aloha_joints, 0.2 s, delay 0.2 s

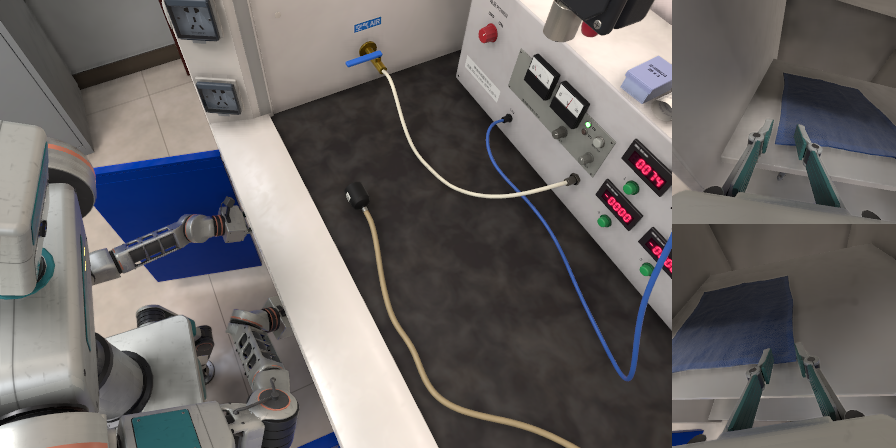R joints 80 2 -123 84 23 -83 -40, 608 53 524, 79 19 -59, 23 -97 -1, 38. L joints -4 -3 15 103 -146 20 -44, 558 384 524, 91 7 -40, 8 -100 1, 38. Torso joints 153. Camera 531 -480 1821, 13 51 -85, 95 -32 -4
[-0.065, -0.058, 0.264, 1.796, -2.550, 0.356, -0.764, 0.26, 1.388, 0.029, -2.146, 1.472, 0.404, -1.443, -0.697, 0.26, 0.153]

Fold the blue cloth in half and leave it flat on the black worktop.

[0.009, -0.049, 0.253, 1.655, -2.511, 0.295, -0.762, 0.26, 1.322, -0.024, -2.176, 1.260, 0.282, -1.325, -0.642, 0.26, 0.153]
